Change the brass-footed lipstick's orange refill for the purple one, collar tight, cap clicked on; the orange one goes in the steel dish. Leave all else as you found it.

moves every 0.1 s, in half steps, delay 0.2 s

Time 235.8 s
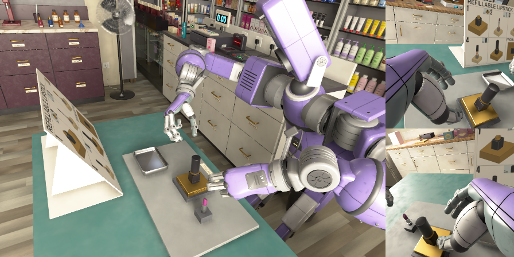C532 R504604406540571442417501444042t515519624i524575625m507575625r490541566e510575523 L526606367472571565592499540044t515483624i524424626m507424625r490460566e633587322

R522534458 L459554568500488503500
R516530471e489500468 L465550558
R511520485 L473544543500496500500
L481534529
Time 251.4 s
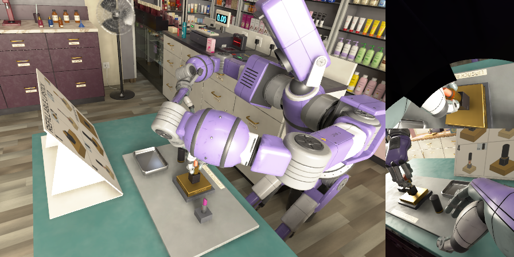C532 R505616453547571447425500433044t515517624i524577626m507576625r490540566e545588556 L511618390500600499452500412013t515467624i524439625m506440625r490460564e564576349

L501498501500384500500t505467485i497516494m499517492e583470446
L501498501501392501500t505469486i497514495m499515493r500500497
L499498501501402501500t505472488i498513495m500514494e557436482
L499500501501408501500t504474489i498513495m500512494r500499497
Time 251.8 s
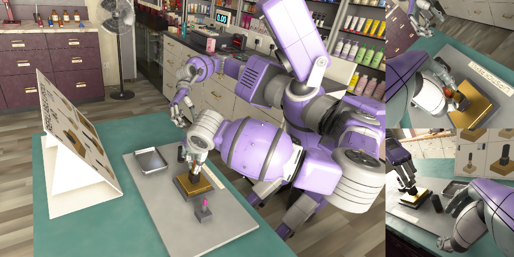C532 R506616453547571447425499433044t515517624i524577626m507576625r490540566e545588556 L511618390500600499532499405011t514467624i524440625m505441625r490460561e581572335

L499500501501412501500t503476491i498511496m500511495e526420513
L500500503501418501500t503477491i498510496m500510495r500499498e511438518
L500500503500414500500t503478491r500499498e489478515
L499500501500406497500t503478492e469508512
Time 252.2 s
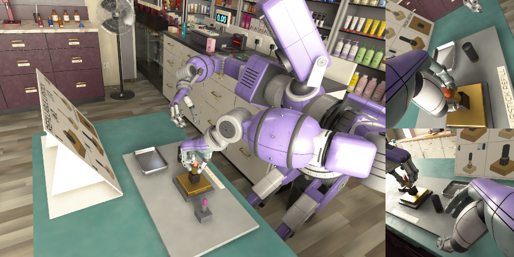C532 R506616453547571447425499433044t515517624i524577626m507576625r490540566e545588556 L511618390500600500584500446012t515467624i523440625m506441625r490459558e591559333

L499500501500400500500t504477491r499499499
L499500501499394501500t505474490i498512496m500512495
L499498501499386501500t505473489m500513494e428464569
L497498500499386499500t505472488i498513495
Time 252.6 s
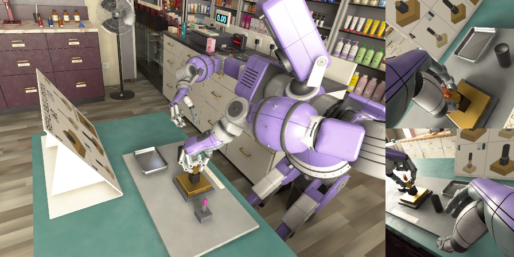C532 R505616453547571447425500433044t515517624i524577626m507576625r490540566e544588556 L512618391501600501600499508012t514467624i523440625m506440625r490458556e586556337

L497500500499386499500t505473489e424480585
L497500500499384499500
L497498500499384499500t505473489i498511496e435502582
L497500500499382499500e444504579
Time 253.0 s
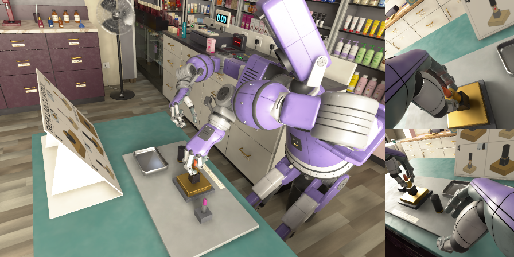C532 R506616453547571447425500433044t515517624i524577626m507576625r490540566e544588556 L512618391500600501562499578012t514467624i524440625m507440625r489457555e572550352

L497498500499384499500t505474490i498510496m499512494
L500500500499386499500e461512562
L500500500500396497500t506475490e471510552
L499498501499434499500
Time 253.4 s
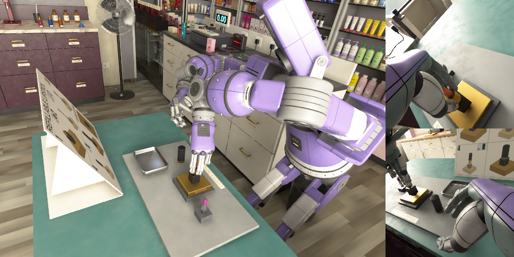C532 R506616453547571447425499433044t515517624i524577626m507576625r490540566e544587556 L511618391499600500484500599012t513467624i524440624m507440625r489457555e560551367

L500498500500476500500
L500498500501496499500
Lt506474489i497511496m499513494
hold
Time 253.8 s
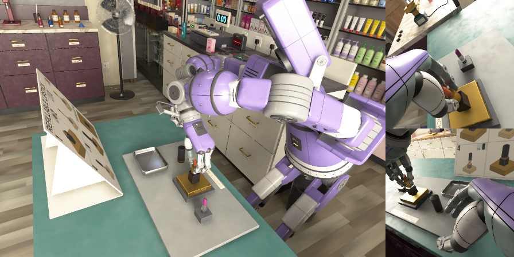C532 R505616453547571447425499433044t515517624i524577626m507576625r490540566e545587556 L511618391499600500439500580012t514467624i524440624m507440625r489457555e556552374

Lt504481493i498508497m499509496
Lt501494499i500503499m500503499
Lt499501500i501500500m500499500
Lt500501500i501499500m500498500
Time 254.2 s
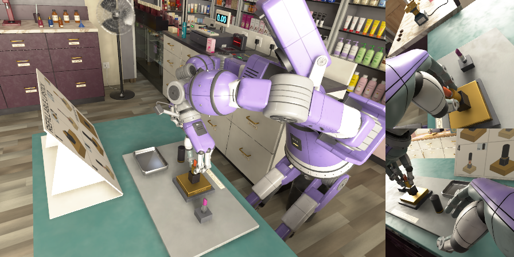C532 R505616453547571447425499433044t515517624i524577626m507576625r490540566e545587556 L511618391500600500439500579013t515467624i523439625m507440625r489457555e556553374

L500500500t500501500i500498500m500498500
L500500500500500500500t500502500i500498500m500498500
L500500500500510500500t500503500i500497500m500497500
L500500500500550500500i500499500
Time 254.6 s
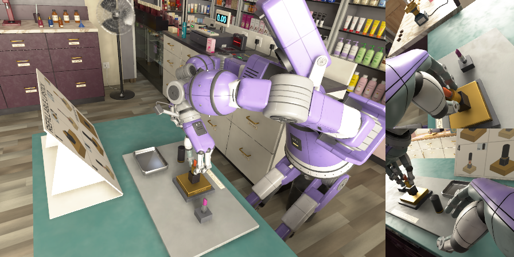C532 R505616453547571447425499433044t515517624i524577626m507576625r490540566e545587556 L511618391500600500439500579018t514470624i524437625m507438625r489457555e556553374

L500500500500590500500i500499500m500498500r500501503e529470472
L501500501500610500500t501501500i500499500r501502506
L503500500500612500500t501500500m500499500r501503507
L500500500500616500500r500501506e548500422
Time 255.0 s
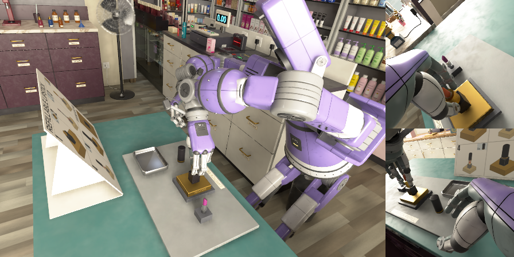C532 R505616453547571447425499433044t515517624i524577626m507576625r490540566e544588556 L511618390500600500478500598022t514473624i524436625m507435625r489458557e559550371

L500500500500612500500i499499500r500500504
L500500500501614499500r500500503
L501500499501612499500e572516417
L501500499501612501500r500500501
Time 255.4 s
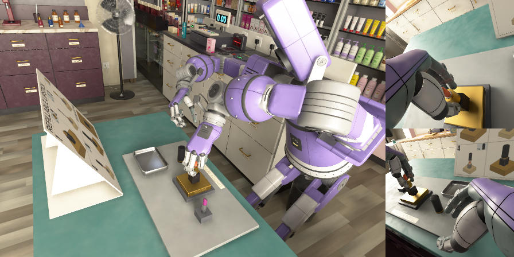C532 R505616453547571447425499433044t515517624i524577626m507576625r490540566e545588556 L511618391500600500558500581024t515473624i524434625m507434625r490460565e569548356

L501500499501612501500e574534426
L499500499501606499500
L499500499501598499500
L499502499503588500500
